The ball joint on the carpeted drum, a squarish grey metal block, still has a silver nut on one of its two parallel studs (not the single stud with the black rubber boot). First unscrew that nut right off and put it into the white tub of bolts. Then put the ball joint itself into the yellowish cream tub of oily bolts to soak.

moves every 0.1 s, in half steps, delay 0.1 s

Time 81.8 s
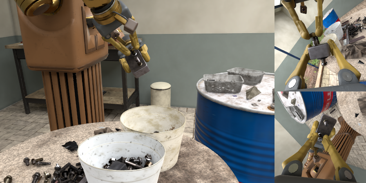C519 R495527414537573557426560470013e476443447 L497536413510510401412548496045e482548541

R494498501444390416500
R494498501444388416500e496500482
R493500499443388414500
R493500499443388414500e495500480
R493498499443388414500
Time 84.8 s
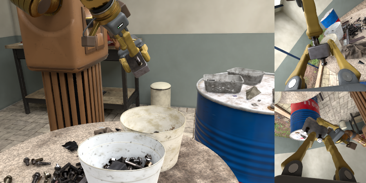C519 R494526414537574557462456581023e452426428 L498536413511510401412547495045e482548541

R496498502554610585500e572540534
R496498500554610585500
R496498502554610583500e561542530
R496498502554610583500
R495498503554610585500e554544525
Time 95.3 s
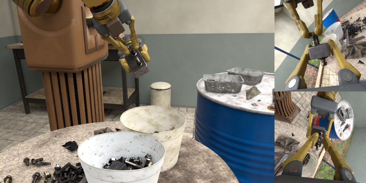C519 R494526414537573557580444520013e458428433 L497536413510510401412548496045e482548541

R494498501447394419500
R494498501447394419500e478504459
R492498502447394419500
R491498500446394420500
R492498502447394419500e473508453
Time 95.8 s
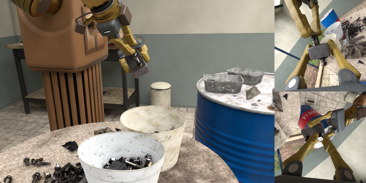C519 R495526414537574557490442581013e448425425 L497536413510510401412548496045e482548541

R493500499447394419500e472512451
R493500499450400424500
R493500499462428445500
hold
R491498500493488490500
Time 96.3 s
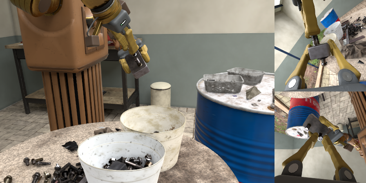C519 R494526414537574557431481570013e438424417 L497536412510511401412548496045e482548541

hold
R494500501
hold
R495498504500500500500
hold
hold
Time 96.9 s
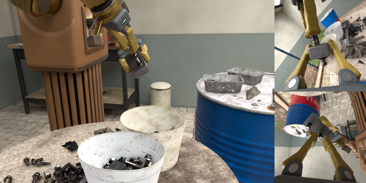C519 R495526414537573557429483569013e438424417 L497536413510510401412548496045e482548541

hold
hold
R495498504500500500500
hold
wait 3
R493500499519538531515
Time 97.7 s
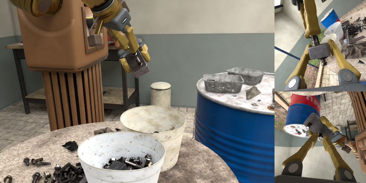C519 R495526414537574557429483568013e438424417 L497536413510510401412548496045e482548541

R492502497537574558510
R492502497549602578500e589526541
R495500498554608583500
R496498500554610583500
R496498500554610585500e581534539
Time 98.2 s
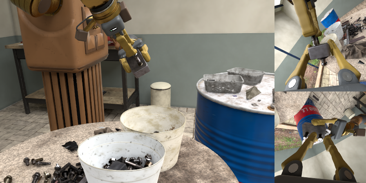C519 R494526414537574557501439579023e448425425 L498536413511510401412547496045e482548541

R496498500554610585500
R498498501554610585500e575540535
R498498501554610583500
R496498502554610583500e563542529
R495498503554612583500
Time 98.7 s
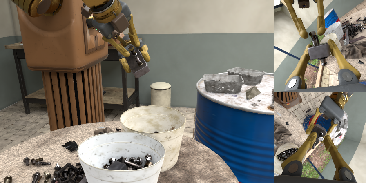C519 R494526414536574557583447516023e459428433 L498536413511510401412548496045e482548541

R496498502554612585500e556544524
R496498502554612585500
R496498500556610584500e551546518
R496498500554610583500
R494500501554610583500
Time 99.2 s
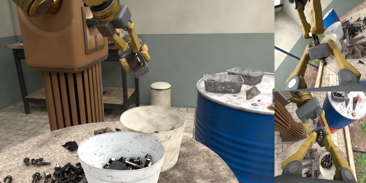C519 R494526413537574557569519431023e466433439 L497536413511510401412548496045e482548541

R496500502554610583500e540542514
R495498503556612584500
R496498500554612585500
R496498500554610585500e534540510
R496498500554610583500
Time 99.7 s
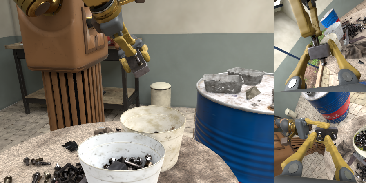C519 R494526413537574557487564425023e471438443 L497536413510510401412548496045e482548541

R496498502554610583500e532542511
R495498503554610585500
R495498503552604579486
R496498500537576558500
hold
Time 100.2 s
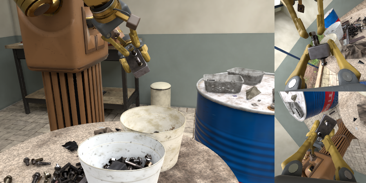C519 R494526414537574557415551489014e474442446 L497536413510510401412548496045e482548541

R496500500
hold
R494500501500500500495
R494498501500500500504
Re514522497
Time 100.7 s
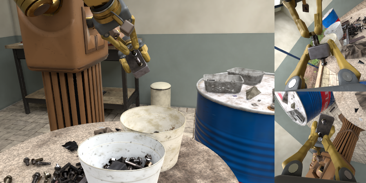C519 R494526414537574557412547496013e475442446 L497536413510510401412548496045e482548541

hold
hold
hold
hold
hold
R496500500482464471500
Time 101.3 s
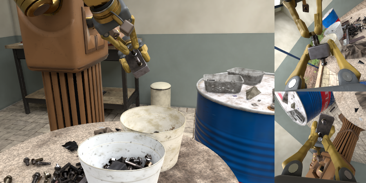C519 R494526414537574557412547496013e475443446 L497536413510510401412548496045e482548541

R496500500464428444500
R496500500449400422500e497500484
R494498501445392418500
R494498501444390416500
R494498501444390416500e495498480
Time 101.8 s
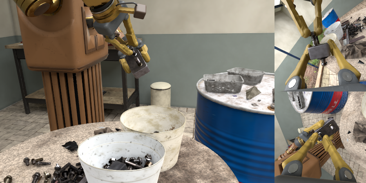C519 R494526414537574557466567435013e472439444 L497536413511510401412548496045e482548541

R494498501446390415500
R493498499446390415500
R496500500444390416500e491498478
R494500501444390416500
R494500501444390416500e491500478
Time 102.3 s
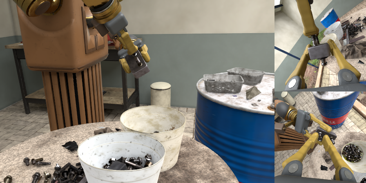C519 R494526414537574557561527425013e467434440 L497536413511510401412548496045e482548541

R494498501444390416500
R493498499444388416500e489500472
R495498498444388416500
R495500498444388416500
R496500500444390416500e483498464
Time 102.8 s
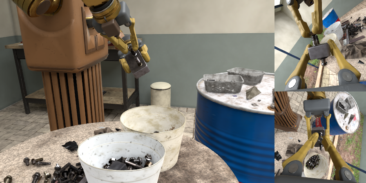C519 R494526414537574557590458497013e461430435 L497536413511511401412548496045e482548541

R494500501446390415500
R494498501444390416500e482502462
R494498501444390416500
R495498498444390416500
R495500498446390415500e475506452
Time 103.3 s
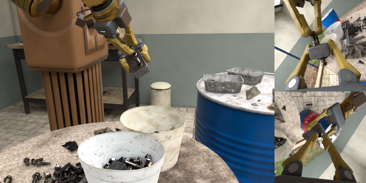C519 R494526414537574557513435575013e451425428 L498536413511510401412548496045e482548541

R495500498446390415500
R496500500446390415500
R494498501447396419500e471514450
R494498501461426443500
R494498501478460468500
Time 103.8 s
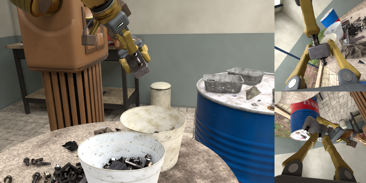C519 R494526413537573557435477572013e440424418 L497536413511510401412548496045e482548541

hold
hold
hold
hold
R494500501518538529515
R496500500536572556510
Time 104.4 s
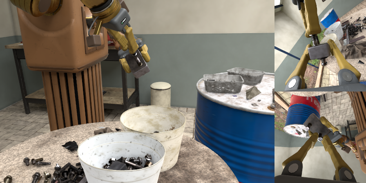C519 R494526413537574557430482569013e439424418 L497536413510510401412548496045e482548541

R496500502549602578500e587526542
R497498504554608583500
R496498502554610585500e586532545
R496498502554610585500
R496498500554610585500
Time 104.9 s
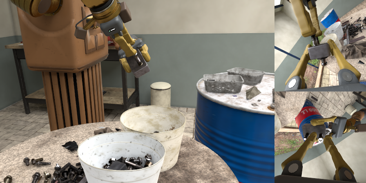C519 R494526413537574557511436576023e451426428 L498536413511510401412548495045e482548541

R496498502554610585500e569540533
R496498502554610583500
R496498502554610583500e563542529
R496498502554610583500
R495498503554612585500e555544522
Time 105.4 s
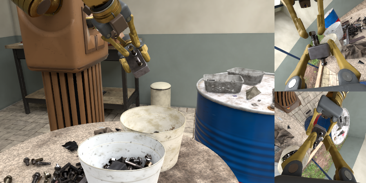C519 R494526413537574557587451508023e461430435 L497536413511510401412548496045e482548541

R495500503556612584500
R495500503556612584500e549544519
R496498500554610583500
R496498500554610583500
R496498502554610585500e540542514
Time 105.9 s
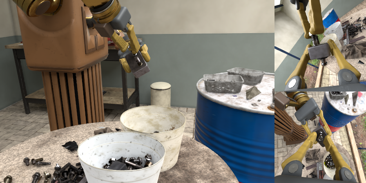C519 R494526413537574557569519430023e468434440 L497536413511510401412548496045e482548541

R496498502554610585500
R496498502554610585500e537544513
R496498500554610583500
R494500501554612583500e531540509
R494498501554612583500
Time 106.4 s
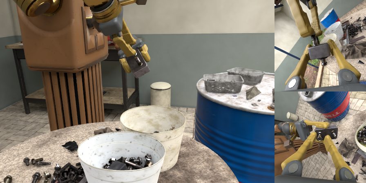C519 R494526413537574557477566428023e472439444 L498536413511510401412548496045e482548541

R495500503554610585500e529540508
R496498502552604579486
R496500502537574558500
R496498500519540531500
R494498501507514510500
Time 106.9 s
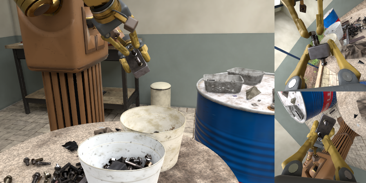C519 R494526414536574557413549492013e475442446 L497536413510510401412548496045e482548541

hold
R494498501500500500495
R496498500500500500504
hold
hold
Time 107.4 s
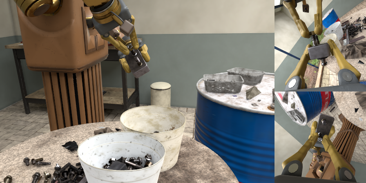C519 R494526414537574557412547496013e475442446 L497536413510510401412548496045e482548541

hold
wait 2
R494498501482464471500e508514494
R494498501464428444500
R494498501449400422500
R494498501445392418500e497498484
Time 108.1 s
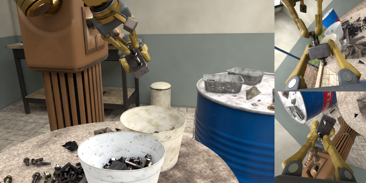C519 R494526414537573557426560470013e474441445 L497536413510510401412548496045e482548541

R494498501444390416500
R494498501444390416500e498502481
R494500501446390415500
R493500499446390415500
R493498499444390416500e490498476
